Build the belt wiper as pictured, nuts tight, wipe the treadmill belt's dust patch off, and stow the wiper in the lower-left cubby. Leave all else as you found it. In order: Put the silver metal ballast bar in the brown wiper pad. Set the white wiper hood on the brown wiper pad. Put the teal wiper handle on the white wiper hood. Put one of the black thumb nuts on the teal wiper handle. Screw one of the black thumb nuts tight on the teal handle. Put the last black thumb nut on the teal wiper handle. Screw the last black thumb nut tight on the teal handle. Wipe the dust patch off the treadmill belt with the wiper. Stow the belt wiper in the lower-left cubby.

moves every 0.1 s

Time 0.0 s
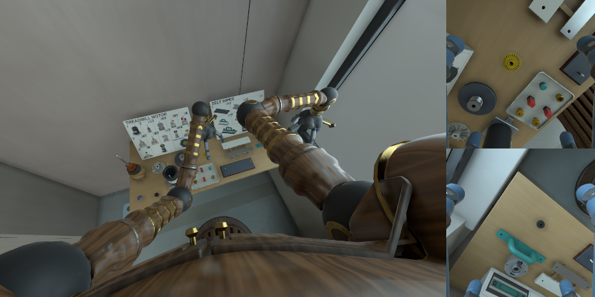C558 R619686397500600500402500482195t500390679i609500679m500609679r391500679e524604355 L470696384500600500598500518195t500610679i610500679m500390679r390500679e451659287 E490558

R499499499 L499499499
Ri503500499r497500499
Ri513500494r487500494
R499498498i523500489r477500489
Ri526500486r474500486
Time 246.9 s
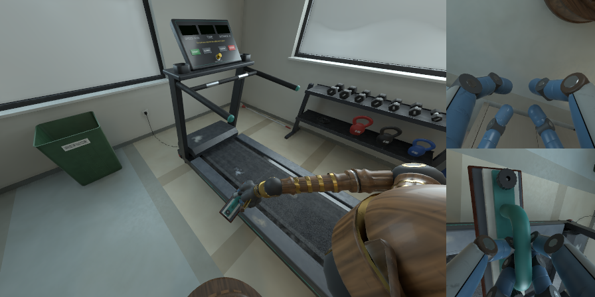C540 R519689370454582534495459591001t500490679i510499678m506511684r495502681e644589320 L360660176500600500596500530040t500530679i530500679m500471679r470500679e343597277 E483540

B459528581
B459528583
B458528584
B458528584
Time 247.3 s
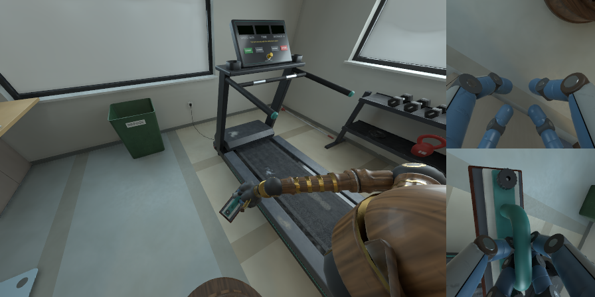C540 R519689370454582534495459591001t500490679i510499678m506511684r495502681e644589320 L360660176500600500596500530040t500530679i530500679m500471679r470500679e344597277 E483540

B458528583
B458528583
B458528582
B460527580
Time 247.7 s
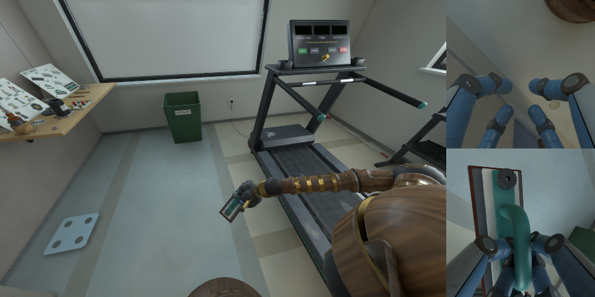C540 R519689370454582534495459591001t500490679i510499678m506511684r495502681e644589321 L360660176500600500596500530040t500530679i530500679m500471679r470500679e343597277 E483540

B461526578
B462526575
B464525572
B466523569
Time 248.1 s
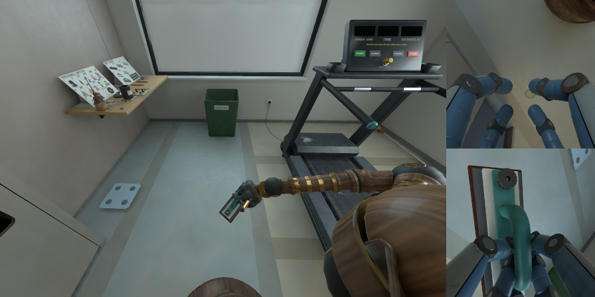C540 R519689370454582534495459591001t500490679i510499678m506511684r495502681e644589321 L360660176500600500596500530040t500530679i530500679m500471679r470500679e343597278 E483540

B468522565
B470521560
B472520555
B475518551
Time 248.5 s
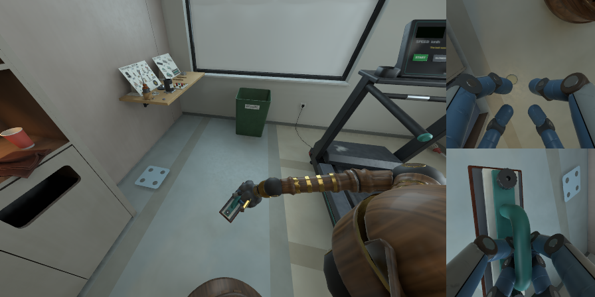C540 R519689370454582534495459591001t500490679i510499678m506511684r495502681e644589321 L360660176500600500596500530040t500530679i530500679m500471679r470500679e343597278 E483540

B478516546
B481514540
B484512533
B487510527
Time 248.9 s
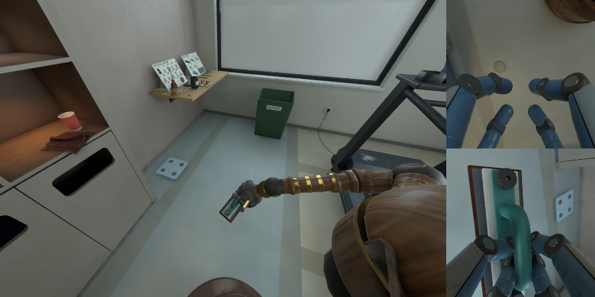C540 R519689370454582534495459591001t500490679i510499678m506511684r495502681e643589321 L360660177500600500596500530040t500530679i530500679m500471679r470500679e343597278 E483540

B490508521
B493505515
B496503509
B499502505
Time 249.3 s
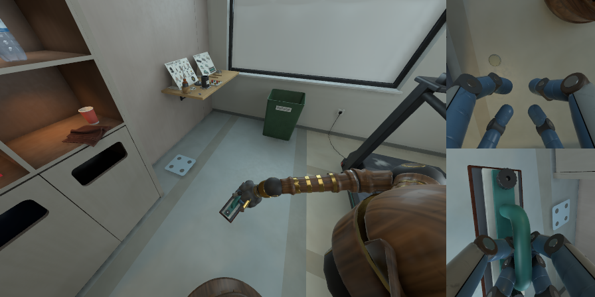C540 R519689370454582534495459591001t500490679i510499678m506511684r495502681e643589321 L359660177500600500596500530040t500530679i530500679m500471679r470500679e343597278 E483540

B502505508
B505510517
B508517527
B511523537
